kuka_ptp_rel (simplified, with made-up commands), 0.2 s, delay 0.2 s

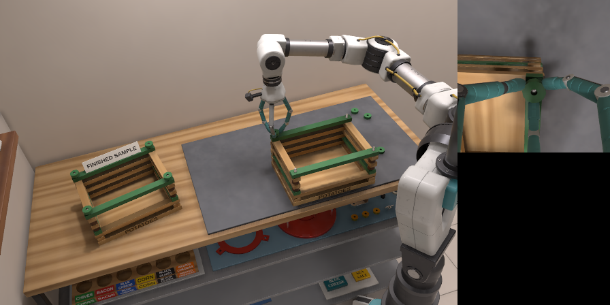R joints 98 33 -82 80 -89 101 -72, 595 -106 177, -1 0 -100, 49 -87 -1, 23, tips 0 -18 199, 16 9 199, -15 9 200. Torso joints 311. Base. Camera -151 800 1144, 55 -50 -66, -74 -67 -11

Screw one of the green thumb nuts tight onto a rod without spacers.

PTP_REL {A1 0.57, A2 0.16, A3 -0.77, A4 0.05, A5 0.62, A6 -0.36, A7 22.38}
GRIP(7.9)
SET_thumb({thumb_x 0.0, thumb_y 3.4, thumb_z -1.6})
SET_index({index_x -3.4, index_y -1.7, index_z -2.0})
SET_middle({middle_x 4.4, middle_y -2.0, middle_z -3.0})
